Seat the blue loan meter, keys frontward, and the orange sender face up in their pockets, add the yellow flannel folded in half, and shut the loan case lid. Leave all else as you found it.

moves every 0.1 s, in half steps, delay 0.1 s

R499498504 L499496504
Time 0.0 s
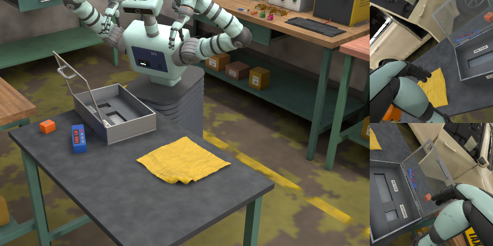C530 R419669757500600500456500410081t513490603i518589604m503590605e366651808 L491671722500600500544500590081t513510603i518411604m503410605e560673747

B500502500
B502506499
B503512497
B505519495
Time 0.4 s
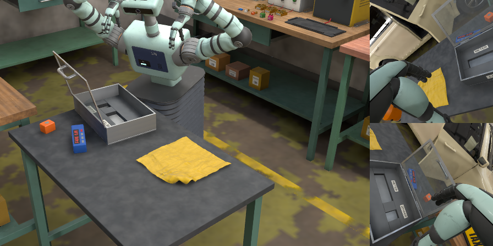C530 R420669756500600500456500410081t513490603i518589604m503590605e368651806 L492671720500600500545500590081t513510603i518411604m503410605e562672745

B507525494
B508530493
B509536492
B510541491
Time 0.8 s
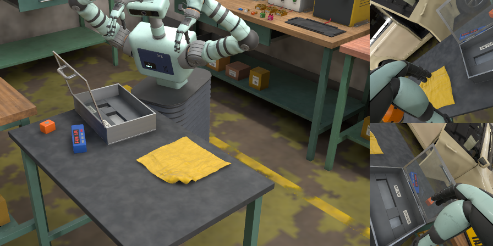C530 R429669748500600500454500411081t513490603i518589604m503590605e377651800 L500671711500600500546500589081t513510603i518411604m503410605e570672734

B512545490
B514550489
B514554488
B515558487
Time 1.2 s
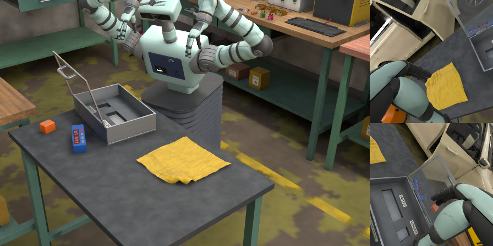C530 R443669734500600500451500413081t513490603i518589604m503590605e393651788 L512671695500600500549500587081t513510603i518411604m503410605e583672715

R504496501 B516561486
B517564486
B518566485
B518568485
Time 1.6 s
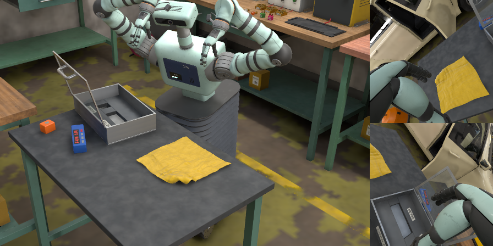C530 R458669719500600500447500415081t513490603i518589604m503590605e407651776 L526671676500600500553500585081t513510603i518411604m503410605e595672698

B518568485
B519569484
B519569484
B518568485
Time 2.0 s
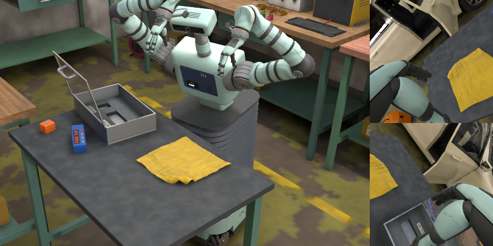C530 R476669698500600500443500418081t513490603i518589604m503590605e428651758 L541671652500600500557500582081t513510603i518411604m503410605e611672671

B518567485
B518565485
B517563486
B516560487
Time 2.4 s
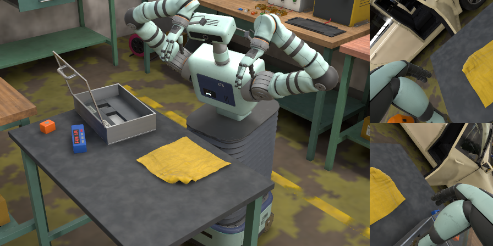C530 R492669677500600500439500420081t513490603i518589604m503590605e447651740 L555671629500600500561500580081t513510603i518411604m503410605e626672643

B515557487
B514554488
B513549489
B512545490
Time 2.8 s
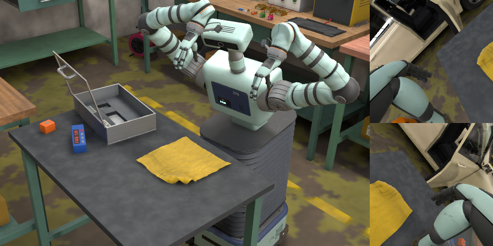C530 R505669659500600500436500423081t513490603i518589604m503590605e462651723 L566671608500600500564500577081t513510603i518411604m503410605e638672620

B510540491
B509535492
B508529493
B506523494
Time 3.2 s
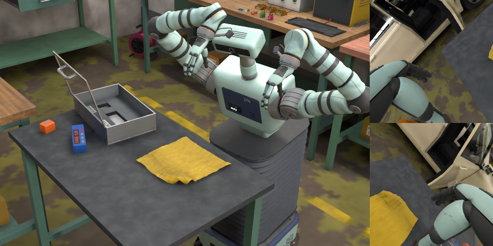C530 R514669646500600501434500425081t513490603i518589604m503590605e475651709 L574671593500600500566500575081t513510603i518411604m503410605e647672599

B504517496
B503512498
hold
hold
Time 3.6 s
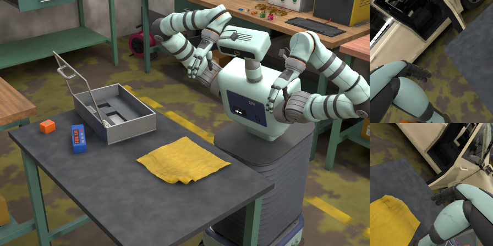C530 R516669642500600500434500425081t513490603i518589604m503590605e478651705 L576671588500600500567500575081t513510603i518411604m503410605e649672595

hold
hold
hold
hold
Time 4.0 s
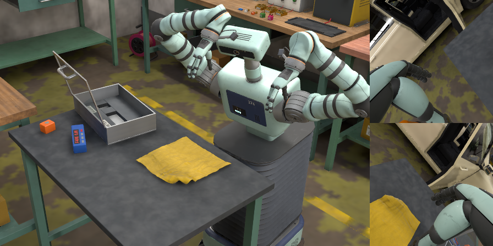C530 R516669642500600500434500425081t513490603i518589604m503590605e478651705 L575671589500600500567500575081t513510603i518411604m503410605e649672594

hold
hold
hold
R488504504502502501500t500504501i500497501m500496500
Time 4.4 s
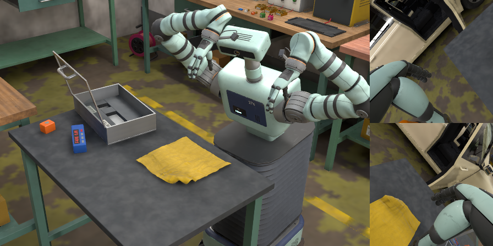C530 R516669642500600500434500425081t513490603i518589604m503590605e478651705 L576671589500600500566500575081t513510603i518411604m503410605e649672594

R475512503503504503500m500498500
R458522502507506505500t500515503i500491503m500495501
R440532504508508507500t500503501i500498500m500499500
R423542503511512509500t500498500m500498500
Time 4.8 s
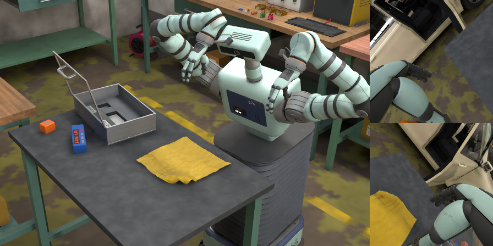C530 R507675642497600505430501428072t513499606i518582606m503585606e474653707 L576671589500600500567500575081t513510603i518411604m503410605e649672594

R410548503513514510500
R408550504513514512500
R408550504514512512500
R410550503514512512500
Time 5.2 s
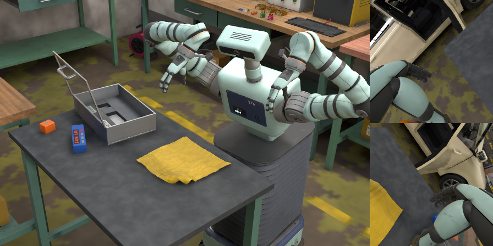C530 R489685642491598515424503435078t513494605i518585605m503585605e470657711 L575671589500600500567500575081t513510603i518411604m503410605e649672594

R410552503513514512500
R409552502513514512500e488512508
R409550502513514512500e495506502
R409550502512514513500e489516496
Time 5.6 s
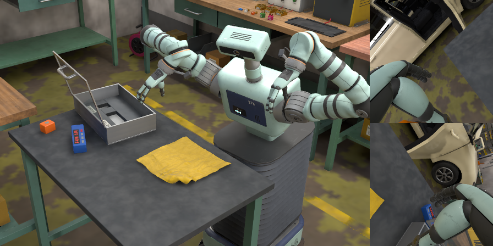C530 R468697643485595527417503444079t513494604i518585605m503585605e466661714 L575671589500600500567500575081t513510603i518411604m503410605e649672595

R409550502512514513500e490518487
R408550499513512512500e494514483
R408550498513512510500e497512475
R407548495511512509500e496518468
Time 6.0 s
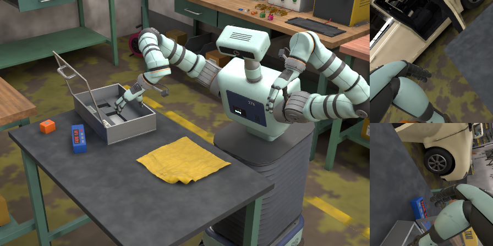C530 R445710643481590540411502454079t513494604i518585605m503585605e464664711 L575671589500600500566500575081t513510603i518411604m503410605e649672594

R408546493511510509500e498520462
R408548493511508509500e496528457
R406548492510510506500
R407546495510510506500
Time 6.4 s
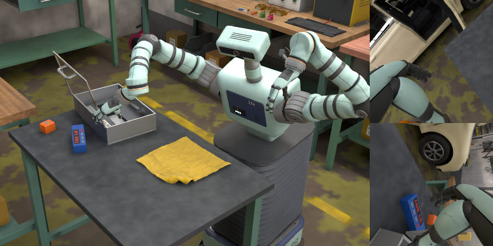C530 R424721641481584550408502462079t513494604i518585605m503585605e463670703 L575671589500600500566500575081t513510603i518411604m503410605e649673594

R409544502510508508500
R415540518510508506500
R423536536510510506500
R436530547510508506500
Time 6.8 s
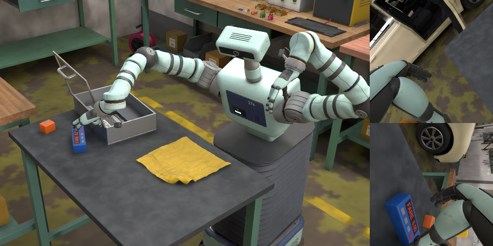C530 R406730644482579558405501468079t513494604i518585605m503585605e461678697 L575671589500600500567500575081t513510603i518411604m503410605e649673594

R447524550509506506500
R462514541505506504500
R478508528504504501500
R492502514
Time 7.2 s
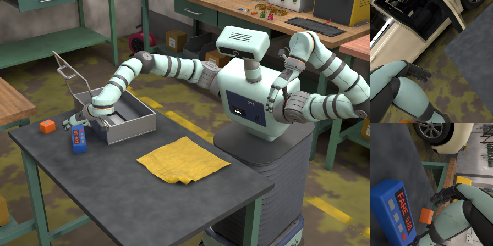C530 R395735654483575564404500473079t513494604i518585605m503585605e458683698 L575671589500600500567500575081t513510603i518411604m503410605e649673594

R498498506
hold
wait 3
R503496503
R505494504
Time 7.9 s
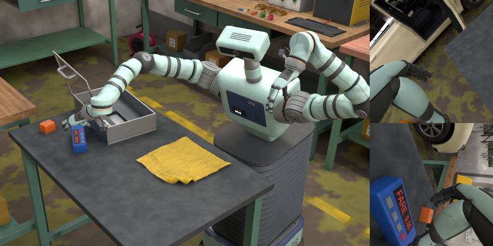C530 R395736655483575564404500473079t513494604i518585605m503585605e458684698 L575671589500600500567500575081t513510603i518411604m503410605e649673594

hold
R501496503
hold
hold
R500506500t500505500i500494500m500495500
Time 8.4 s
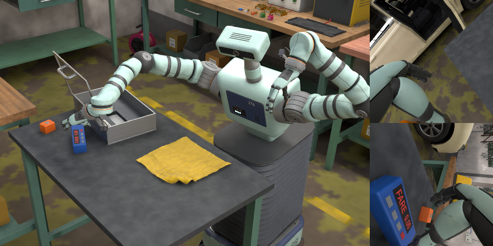C530 R395735655483575564404500473079t513494604i518585605m503585605e458683699 L575671589500600500567500575081t513510603i518411604m503410605e649673594

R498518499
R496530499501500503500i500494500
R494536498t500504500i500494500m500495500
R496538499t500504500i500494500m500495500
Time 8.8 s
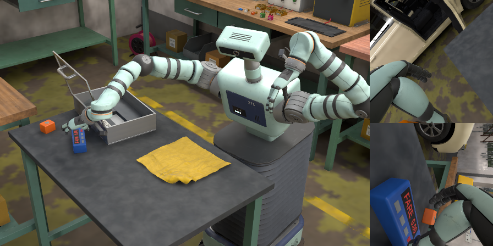C530 R394741654482574565404500474068t513499605i518578605m503580605e458686697 L575671589500600500566500575081t513510603i518411604m503410605e649673594

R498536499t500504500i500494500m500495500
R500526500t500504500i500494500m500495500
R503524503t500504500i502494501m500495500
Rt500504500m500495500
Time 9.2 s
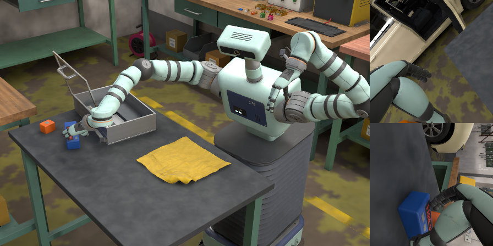C530 R394746653480574564404497473058t513504605i513575604m503574605e457690695 L576671589500600500566500575081t513510603i518411604m503410605e649673594

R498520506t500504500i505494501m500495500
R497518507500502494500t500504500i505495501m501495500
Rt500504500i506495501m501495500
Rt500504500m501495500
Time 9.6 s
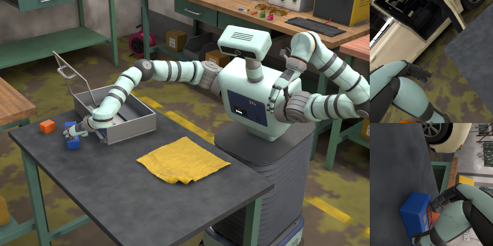C530 R394746653479574564404496474051t513508605i512574605m503570606e457691694 L576671589500600500566500575081t513510603i518411604m503410605e649673594

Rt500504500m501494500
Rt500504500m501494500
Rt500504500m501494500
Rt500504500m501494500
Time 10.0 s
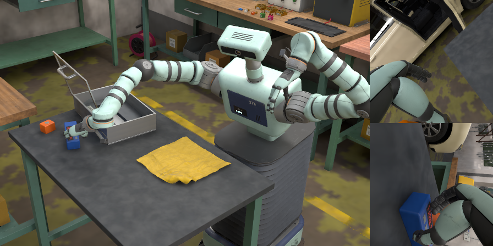C530 R394746653479574564404496474044t513513605i512574605m503564606e457691694 L576671589500600500566500575081t513510603i518411604m503410605e649672594

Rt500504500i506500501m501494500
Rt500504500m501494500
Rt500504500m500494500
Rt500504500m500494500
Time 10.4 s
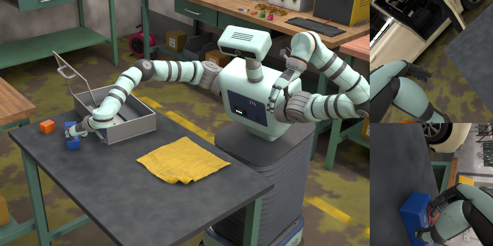C530 R394746653479574564404496474036t513517605i512575605m503558606e457691694 L576671589500600500566500575081t513510603i518411604m503410605e649672594

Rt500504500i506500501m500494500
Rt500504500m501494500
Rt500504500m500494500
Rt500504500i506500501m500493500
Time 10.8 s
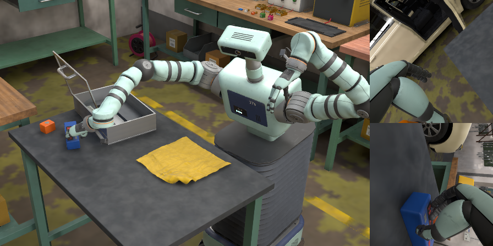C530 R394746653479574564404496474030t513521605i512576605m503551606e457691694 L576671589500600500566500575081t513510603i518411604m503410605e649672594

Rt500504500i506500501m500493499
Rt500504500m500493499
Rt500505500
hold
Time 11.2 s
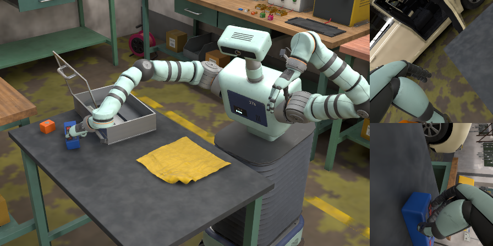C530 R394746653479574564404496474021t513526605i511577605m503543605e457691694 L576671589500600500566500575081t513510603i518411604m503410605e649672594

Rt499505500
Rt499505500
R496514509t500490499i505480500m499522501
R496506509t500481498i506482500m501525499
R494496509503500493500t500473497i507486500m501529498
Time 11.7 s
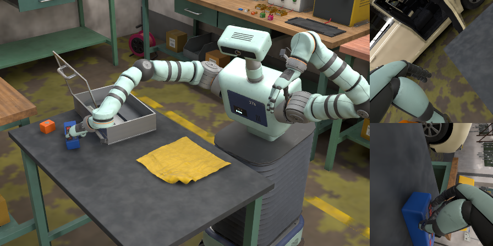C530 R394746653480574564404496474026t513525605i512574605m502552606e457691695 L576671589500600500566500575081t513510603i518411604m503410605e649672594

R497482507t500478499i507495501m501519499
R498470506506500496500t500483500i506505501m500517500
R490460503511500500500t500488501i505514501m500513501
R484464498514498503500i500515499
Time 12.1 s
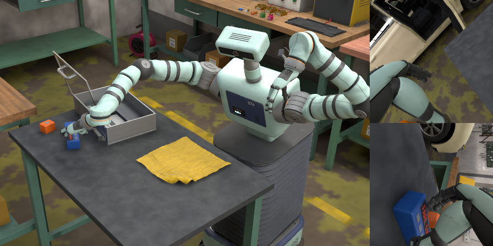C530 R392743653481573566404499474060t513501604i519569606m503577605e458689694 L575671589500600500567500575081t513510603i518411604m503410605e649673594

R482480497514498503500i498510499
R484492498512498503500i497505499
R489496500508498501500
R497498503504498501500
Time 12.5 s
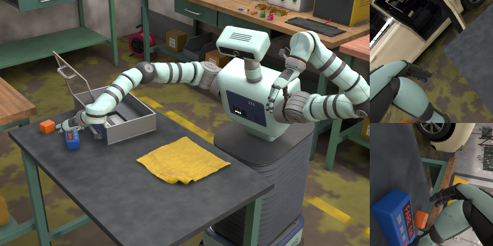C530 R388738652479565573404500472079t513493604i519585605m503585606e460691688 L576671589500600500566500575081t513510603i518411604m503410605e649673594

hold
R503498503
hold
hold
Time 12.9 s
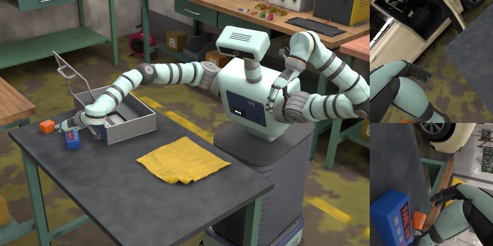C530 R388737652478564574404499472079t513493604i518585605m503585606e460692688 L576671589500600500567500575081t513510603i518411604m503410605e649673594

hold
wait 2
R502500505
hold
hold
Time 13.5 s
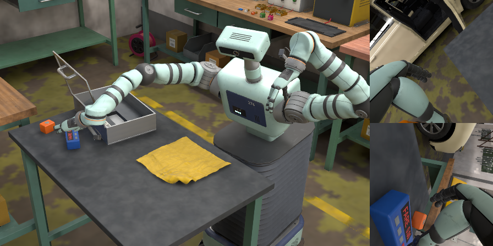C530 R388738652478564574404499472079t513493604i518585605m503585606e460692688 L575671589500600500567500575081t513510603i518411604m503410605e649673594

R503504503t500502500i500498500m500499500
R503512503t500505500i500495500m500496500
R502522501t500505500i500495500
R502530501t500504500i500496500m500496500
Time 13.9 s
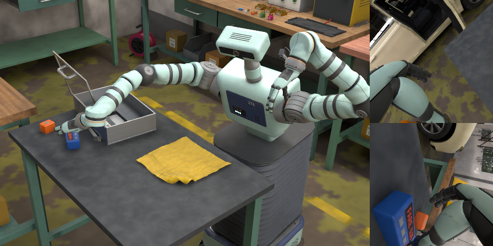C530 R388740652478564574404499472073t513497605i518581605m503583606e460692688 L575671589500600500567500575081t513510603i518411604m503410605e649673594

R501532503t500504500i500496500m500496500
R503530503t500505500i500496500m500495500
R503524503i500496500m500495500
R503514503t500499500i500496500m500495500
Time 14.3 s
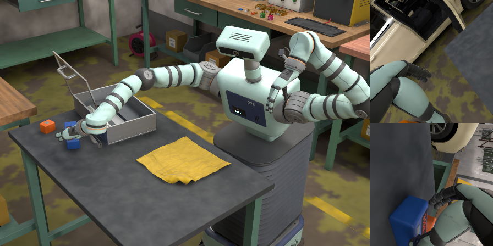C530 R388748652478564574404499472062t512501604i518576605m503577606e460697687 L575671589500600500567500575081t513510603i518411604m503410605e649673594

R501506503t501499500i500495500m500495500
Ri500495500m500495500
Ri500495500m500495500
Ri500495500m500495500
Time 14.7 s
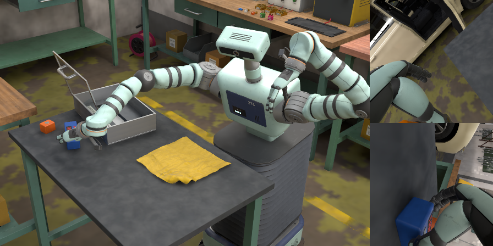C530 R388749652478564574404500472058t512500604i518571605m504571606e460698687 L575671589500600500566500575081t513510603i518411604m503410605e649673594

Ri500495500m500495500
Ri500495500m500495500
Ri500495500m500494500
Ri500495500m500494500
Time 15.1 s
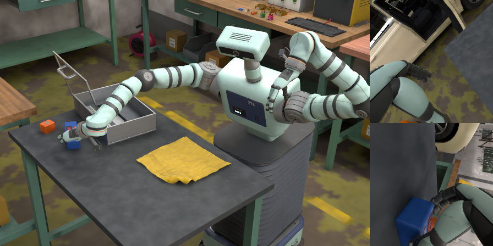C530 R388749652478564574404499472052t513500604i518565605m504565606e460698687 L575671589500600500567500575081t513510603i518411604m503410605e649673594

Ri500494500m500494500
Rt500501500i500499500m500499500
Rt500512501i500495499m500497499
Rt501524500i500489497m500495498
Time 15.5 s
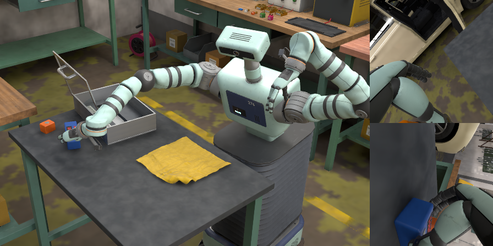C530 R388749652478564574404500472048t513500604i518561606m504561606e460698687 L575671589500600500567500575081t513510603i518411604m503410605e649673594

Rt502531497i499483495m500491497
hold
R504498500i499483495m500490497
R510496496
R519496486500498500500
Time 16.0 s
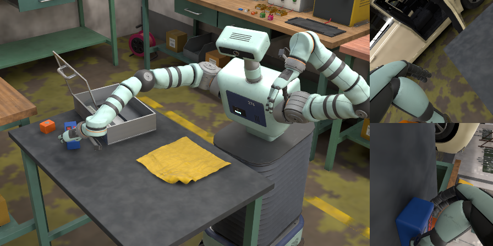C530 R388749652478564574404500472045t512503605i517561605m503561606e460698686 L575671589500600500567500575081t513510603i518411604m503410605e649673594

R527496476500496500500
R533496466500496500500
R540496460500496500500
R544496455500496500500
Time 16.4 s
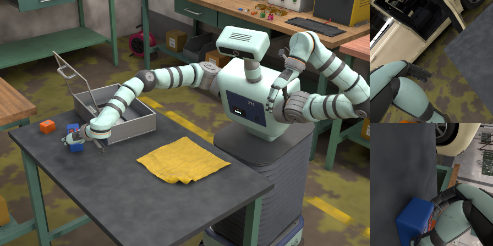C530 R394749645476564573405500469045t512503605i517561605m503561605e463697682 L575671589500600500566500575081t513510603i518411604m503410605e649673594

R544496455500496500500
R541496456500494500500
R543496457500494500500
R543496457498494499500
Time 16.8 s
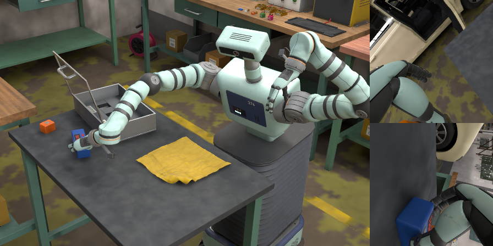C530 R402749636473564572406500466045t513503605i517561605m503561605e467698677 L575671589500600500567500575081t513510603i518411604m503410605e649673594

R541496458498494499500
R536496465500496500500
R528496474500498500500
R519496484500498500500
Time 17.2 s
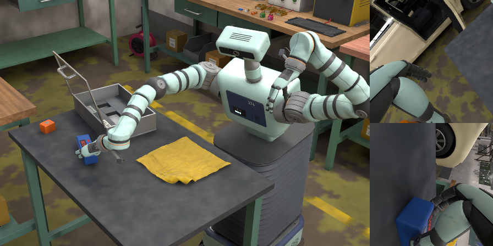C530 R411749625471564571408500462045t513503605i517561605m503561605e474700669 L576671589500600500566500575081t513510603i518411604m503410605e649673594

R511496494
hold
hold
hold
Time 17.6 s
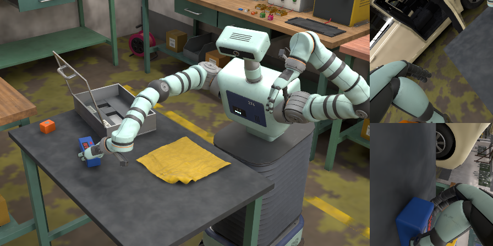C530 R413749623470564571408500461045t513503605i517561605m503561605e475700668 L576671589500600500567500575081t513510603i518411604m503410605e649673594

hold
hold
R501494507
hold
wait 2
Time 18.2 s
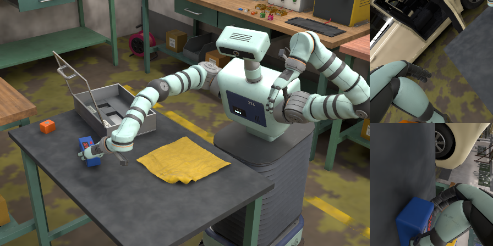C530 R413749623470564571408500461045t513503605i517561605m503561605e475700669 L576671589500600500566500575081t513510603i518411604m503410605e649673594

R500498504t500514500i500491498m500495499
Rt499500500i500499500m500499500
R502498505t500499500i500501500m500501500
Rt500499500i500502500m500502500
R502492505t500499500i500502500m500503500
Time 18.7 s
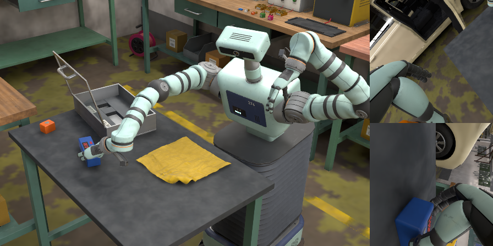C530 R413749623470564571408500461049t513500605i517561605m503562606e475700669 L576671589500600500567500575081t513510603i518411604m503410605e649673594

R502486505t500498500i500503500m500503500
R501478507498500499500t500493500i500512500m500512500
R499472508496500499500t500490499i500520500m500520500e494494510
R497468512491500496500m500519499
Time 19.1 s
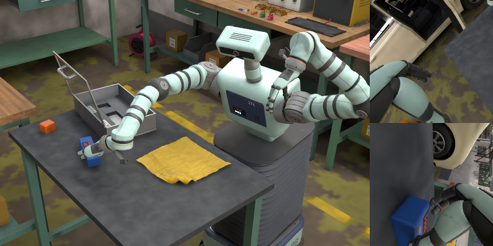C530 R413746623470565570408500461062t513495605i517570606m503570606e474697670 L576671589500600500567500575081t513510603i518411604m503410605e649673595

R496468520483500493500i500510500
R496474526476500490500i500505499
R494482530470500488500t500501500
R492486531467500485500t500502501
